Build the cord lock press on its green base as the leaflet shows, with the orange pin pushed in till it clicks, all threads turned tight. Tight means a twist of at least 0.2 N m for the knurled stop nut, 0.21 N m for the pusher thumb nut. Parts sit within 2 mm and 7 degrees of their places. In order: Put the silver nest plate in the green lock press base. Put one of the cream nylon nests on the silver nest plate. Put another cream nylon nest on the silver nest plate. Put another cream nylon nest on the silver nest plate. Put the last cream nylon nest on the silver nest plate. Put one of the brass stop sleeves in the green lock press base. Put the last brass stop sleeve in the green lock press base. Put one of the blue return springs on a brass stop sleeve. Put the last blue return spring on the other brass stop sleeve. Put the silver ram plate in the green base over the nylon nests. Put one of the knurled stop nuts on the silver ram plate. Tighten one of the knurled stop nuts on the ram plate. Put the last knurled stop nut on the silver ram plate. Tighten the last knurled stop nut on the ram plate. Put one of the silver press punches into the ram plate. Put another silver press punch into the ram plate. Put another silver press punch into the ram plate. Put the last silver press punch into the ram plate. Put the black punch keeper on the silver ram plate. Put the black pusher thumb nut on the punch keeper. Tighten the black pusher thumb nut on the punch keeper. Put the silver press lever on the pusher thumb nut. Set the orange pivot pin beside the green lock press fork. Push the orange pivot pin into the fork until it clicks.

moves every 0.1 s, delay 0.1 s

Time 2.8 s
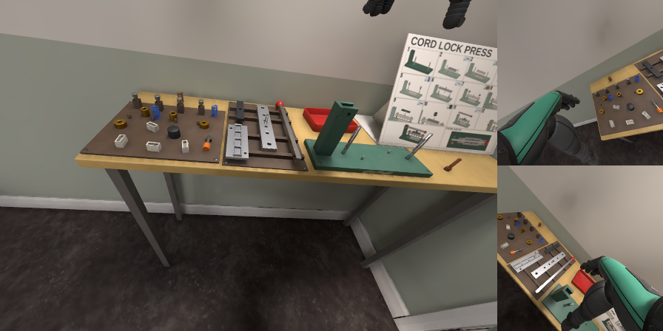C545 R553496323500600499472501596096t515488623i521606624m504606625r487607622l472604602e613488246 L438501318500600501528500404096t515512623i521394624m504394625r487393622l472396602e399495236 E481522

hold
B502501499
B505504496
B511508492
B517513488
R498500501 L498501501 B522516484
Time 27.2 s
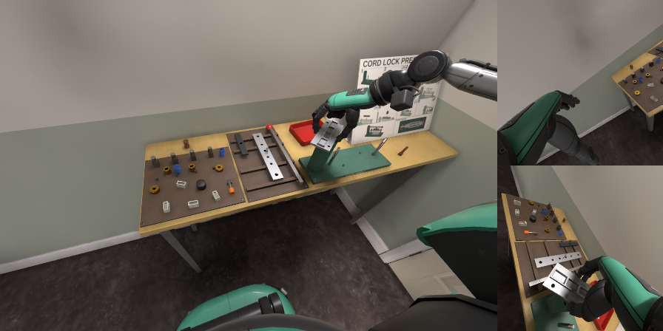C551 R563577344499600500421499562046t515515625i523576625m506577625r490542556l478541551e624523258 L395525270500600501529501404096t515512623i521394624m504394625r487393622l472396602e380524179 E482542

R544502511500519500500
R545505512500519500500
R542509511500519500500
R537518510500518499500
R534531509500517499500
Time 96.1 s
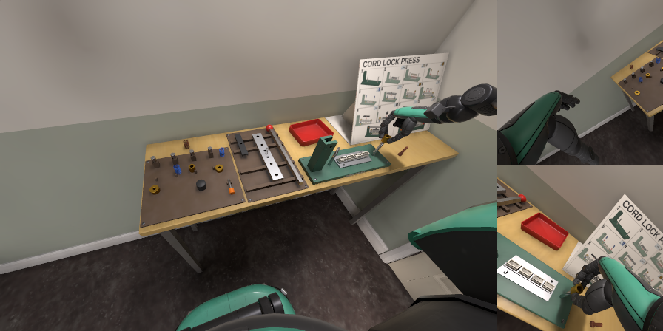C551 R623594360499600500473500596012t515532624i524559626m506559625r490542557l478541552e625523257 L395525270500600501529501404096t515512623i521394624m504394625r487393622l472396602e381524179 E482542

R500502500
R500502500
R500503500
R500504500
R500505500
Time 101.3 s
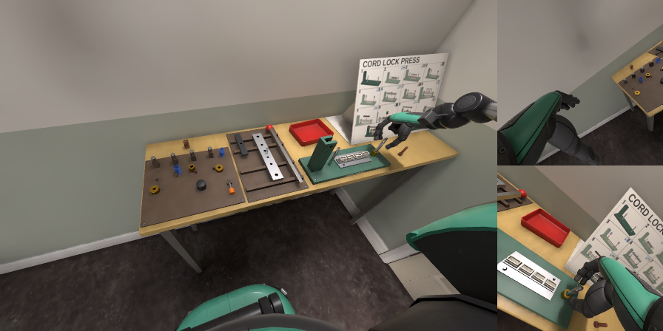C551 R623596360499600500473500596030t514524625i524569626m507569625r490541566l478539559e624523257 L395525270500600501529501404096t515512623i521394624m504394625r487393622l472396602e381524179 E482542

R485446497
R482448496500501500500e501494491
R480448497
R478450497499501501500
R473455496499502501500
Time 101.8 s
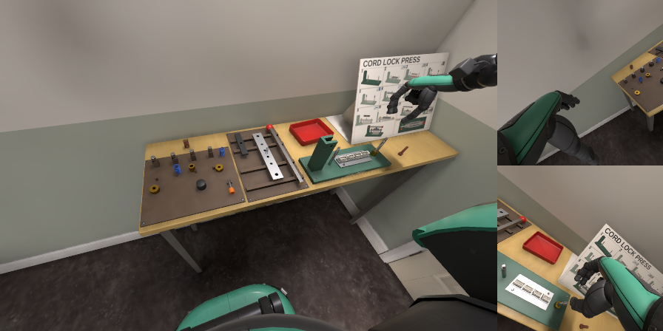C551 R616568359500600501475499597030t514524625i524569626m507569625r490541566l478539559e625518252 L395525270500600501529501404096t515512623i521394624m504394625r487393622l472396602e381524179 E482542

R466467495500503500500
R458488494500503500500
R451507493499502500500
R447517493499502501500
R447518493500503501500
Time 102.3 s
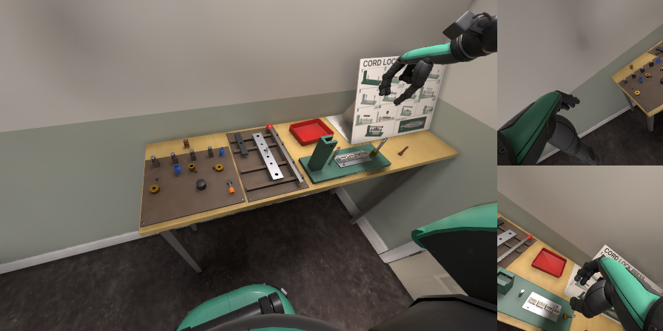C551 R597556356500600500479500598030t514524625i524569626m507569625r490541566l478539559e625517252 L395525270500600501529501404096t515512623i521394624m504394625r487393622l472396602e381524179 E482542

R447518493500503500500
R447517493500503500500
R447517493500503501500
R447518492500504501500
R448518492500504500500
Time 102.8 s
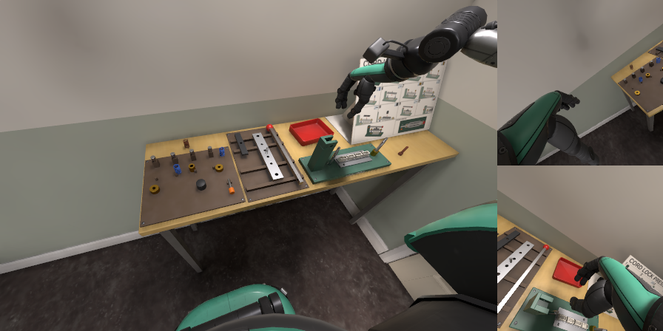C551 R569566353499600500484500599030t514524625i524569626m507569625r490541566l478539559e624521260 L395525270500600501529501404096t515512623i521394624m504394625r487393622l472396602e381524179 E482542

R448517493500503500500
R447517493500503500500
R447517493500503500500e474537538
R447517492500503500500e470533536
R447517492500503500500
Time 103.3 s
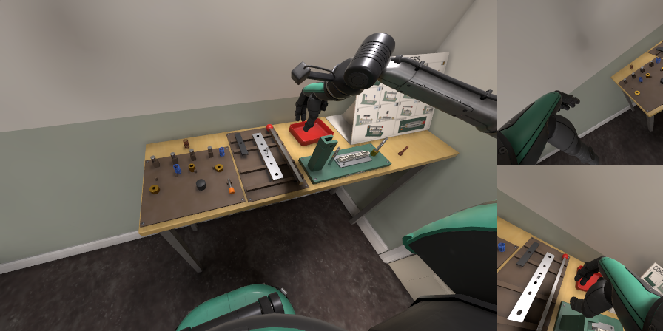C551 R541575349499600500491500600030t514524625i524569626m507569625r490541566l478539559e615540278 L395525270500600501529501404096t515512623i521394624m504394625r487393622l472396602e380524179 E482542

R447518492500503500500
R447518493500503500500
R448518493500503500500
R448517492501503500500
R448517492501503500500e452517520
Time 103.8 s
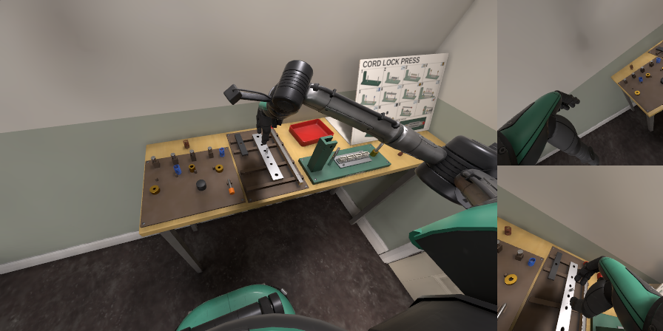C551 R514584346499600500497500600030t514524625i524569626m507569625r490541566l478539559e594556295 L395525270500600501529501404096t515512623i521394624m504394625r487393622l472396602e381524179 E482542

R447517492500503500500e451514517
R447517493500503500500e450512513
R447517492500503500500e449511509
R448517492501503500500
R449517492501503500500
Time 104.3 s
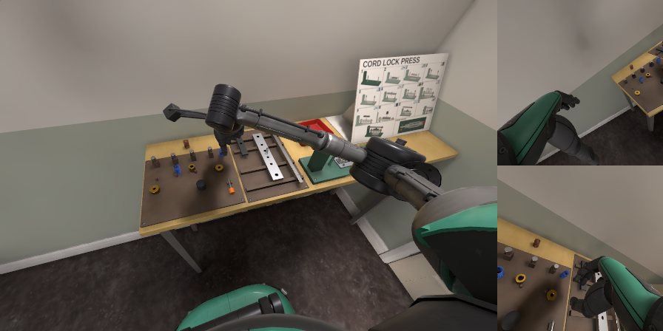C551 R486593343499600500502500600030t514524625i524569626m507569625r490541566l478539559e569563303 L395525270500600501529501404096t515512623i521394624m504394625r487393622l472396602e381524179 E482542

R450517493501503501500
R455518494500502501500
R468520495500502500500
R482519497
R493515499e495502498
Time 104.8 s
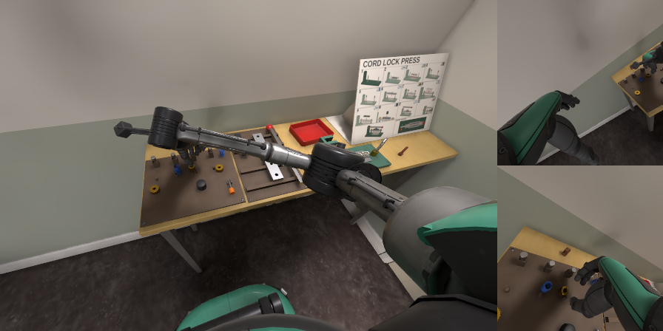C551 R462603340500600500507500600030t514524625i524569626m507569625r490541566l478539559e545567303 L395525270500600501529501404096t515512623i521394624m504394625r487393622l472396602e381524179 E482542

R499509501
R501504501
R501502500
hold
hold
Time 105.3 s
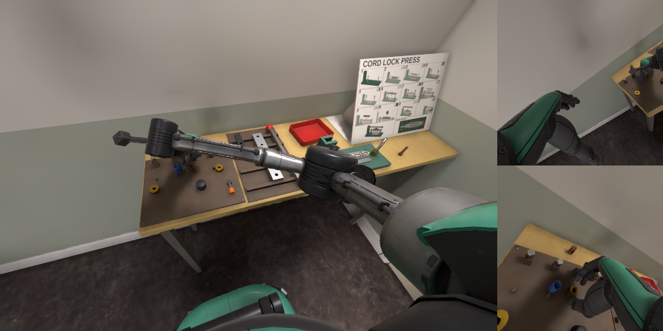C551 R460607339500600501508499600030t514524625i524569626m507569625r490541566l478539559e544568302 L395525270500600501529501404096t515512623i521394624m504394625r487393622l472396602e381524179 E482542

hold
R501505500501501501500
R502511500
R502513500
R501512500
R500509500
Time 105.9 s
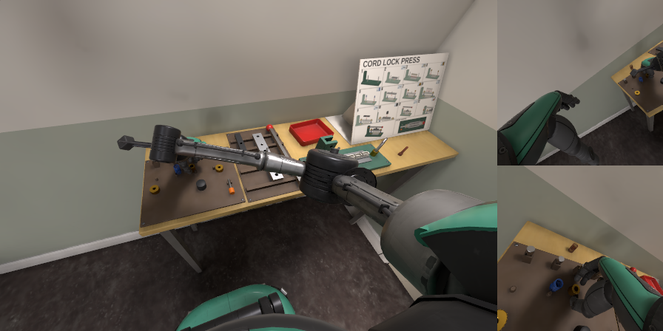C551 R461611339499600501508499600030t514524625i524569626m507569625r490541566l478539559e544569301 L395525270500600501529501404096t515512623i521394624m504394625r487393622l472396602e381524179 E482542

R500506500
hold
hold
R500500500
hold
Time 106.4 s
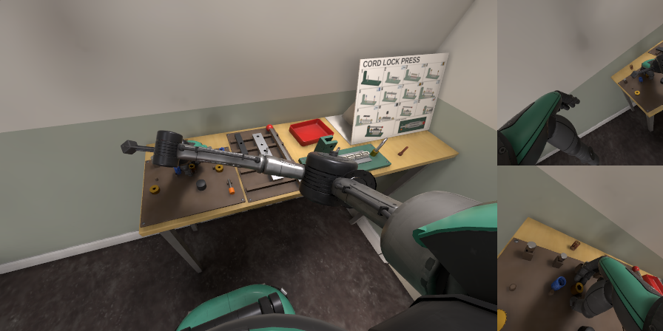C551 R461614340499600501508499600030t514524625i524569626m507569625r490541566l478539559e545570300 L395525270500600501529501404096t515512623i521394624m504394625r487393622l472396602e381524179 E482542

Rt501504500i500496500m500497500
Rt501506500i500494500m500495500
Ri500494500m500495500
Rt500505500i500494500m500495500
Rt500504500i500494500m500495500
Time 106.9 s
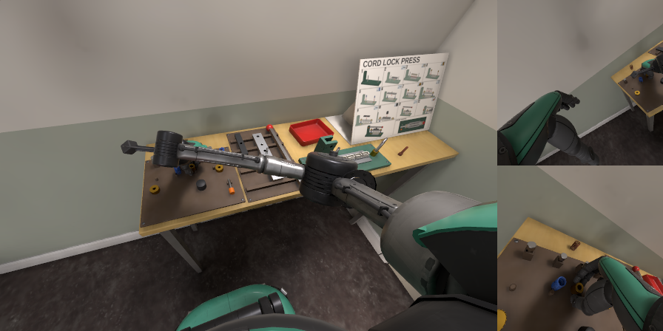C551 R461614340499600501508499600020t515529625i524564626m507565625r490541566l478539559e544570300 L395525270500600501529501404096t515512623i521394624m504394625r487393622l472396602e381524179 E482542

Rt500505500i500494500m500495500
Rt500500499i499499500m500495500
Rt500505498i499496498m499499499
Rt501510497i499495498m499498498r500500497l501501498
Rt501508499i499496499m500499499
